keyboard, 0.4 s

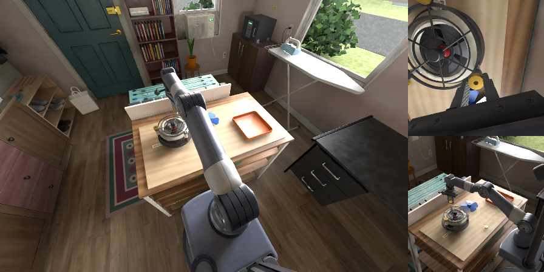R -190 597 702, 0 100 -1, -61 1 80, 28. Base. Head -22 52. Camera 797, 0 79 62, 100 0 0

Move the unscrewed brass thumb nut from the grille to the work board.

> a64 r4 s51 e25 l1 x8
